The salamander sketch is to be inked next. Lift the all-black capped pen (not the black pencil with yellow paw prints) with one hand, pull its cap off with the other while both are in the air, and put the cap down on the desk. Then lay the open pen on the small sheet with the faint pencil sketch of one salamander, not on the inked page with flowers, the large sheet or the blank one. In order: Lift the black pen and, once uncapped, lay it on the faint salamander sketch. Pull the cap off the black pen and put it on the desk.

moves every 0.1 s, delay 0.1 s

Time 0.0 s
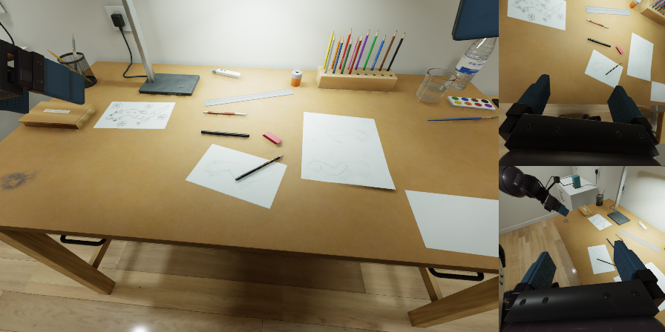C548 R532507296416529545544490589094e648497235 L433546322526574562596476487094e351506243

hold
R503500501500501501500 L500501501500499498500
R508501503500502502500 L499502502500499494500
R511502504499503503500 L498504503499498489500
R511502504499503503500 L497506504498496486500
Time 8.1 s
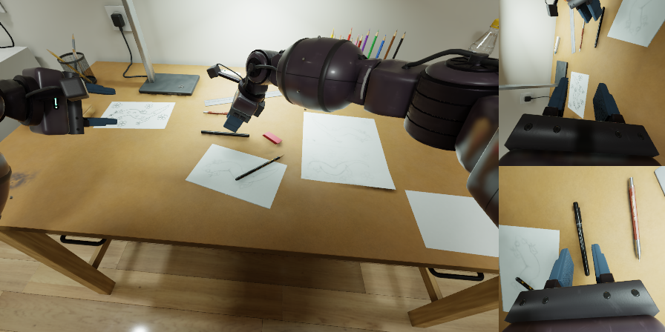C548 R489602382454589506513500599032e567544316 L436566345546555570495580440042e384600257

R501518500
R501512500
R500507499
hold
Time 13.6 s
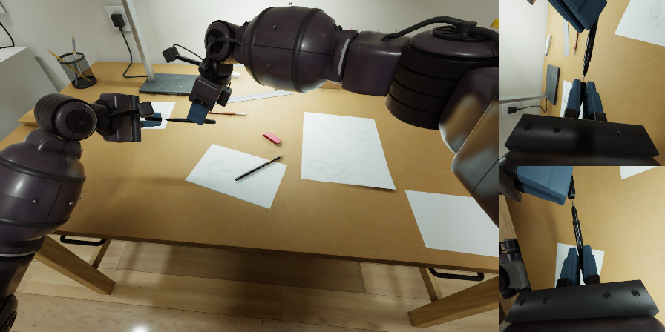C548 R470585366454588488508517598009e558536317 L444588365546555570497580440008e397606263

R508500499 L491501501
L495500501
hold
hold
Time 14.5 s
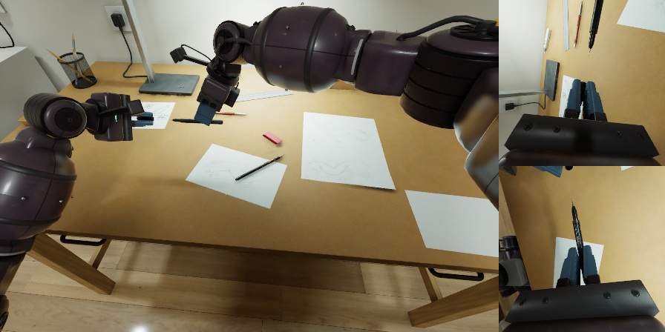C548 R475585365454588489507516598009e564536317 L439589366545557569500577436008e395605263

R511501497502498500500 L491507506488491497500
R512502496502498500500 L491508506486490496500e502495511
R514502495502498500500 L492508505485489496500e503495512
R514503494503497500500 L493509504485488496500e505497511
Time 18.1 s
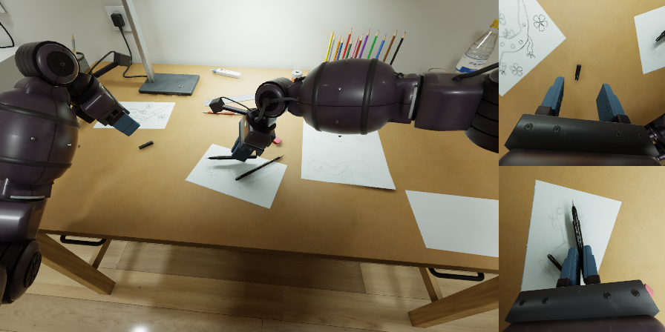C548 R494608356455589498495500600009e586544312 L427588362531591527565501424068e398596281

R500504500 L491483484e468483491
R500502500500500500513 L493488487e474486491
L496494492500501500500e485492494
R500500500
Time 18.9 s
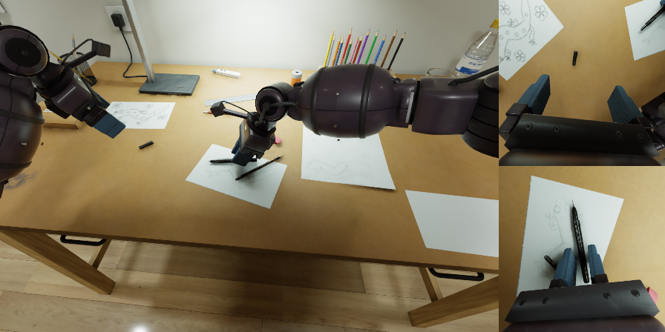C548 R495609356455589498495500600022e586545312 L424583357531591526564500423094e387590278

R502479500 L500500500
R505468499
R508463496500500500540
R514462495499500500540
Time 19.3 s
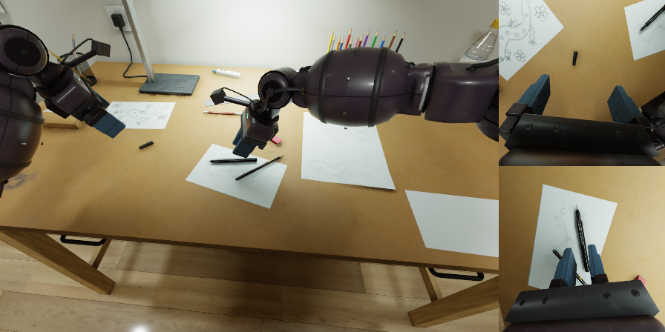C548 R496599355455589498496499600022e588540312 L424583356531591526564500423094e387590278

R518464493499500500540
R520470493500500500540
R520476492500500500540
R517483493499500500540e517486493
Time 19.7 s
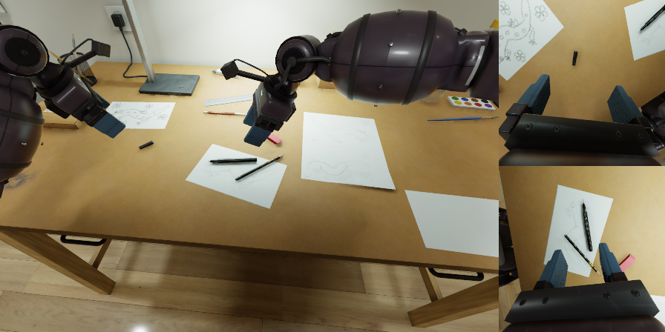C548 R504584353455589498496500600059e597531310 L424583357531591526564500423094e387590278

R514487495500500500532
R508494497
hold
hold
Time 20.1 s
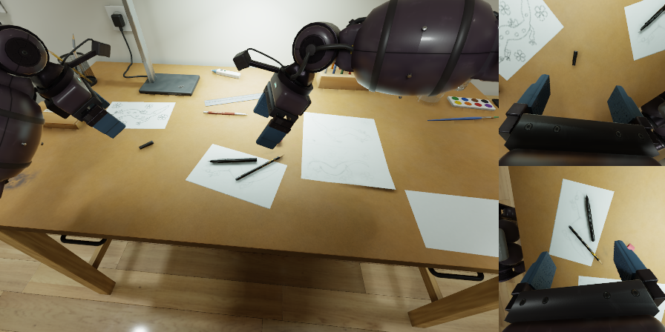C548 R509580350455589499496500600094e603527308 L424583356531591526564500423094e387590278

hold
hold
hold
hold
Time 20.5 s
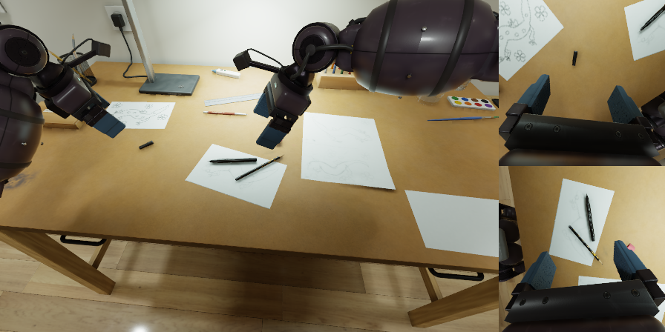C548 R509580350455589498496500600094e603527308 L424583356531591526564500423094e387590278

R500500500
hold
hold
hold
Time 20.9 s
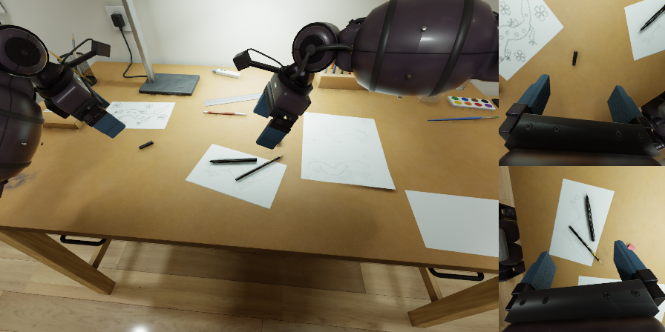C548 R509580350455589498496500600094e603527308 L424583356531591526564500423094e387590278

hold
hold
hold
hold
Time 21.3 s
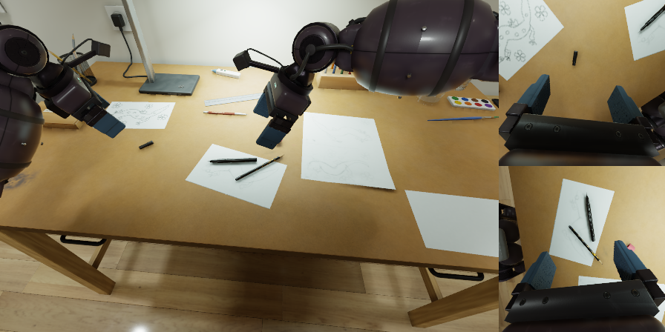C548 R509580350455589498496500600094e603527307 L424583356531591526564500423094e387590277

done
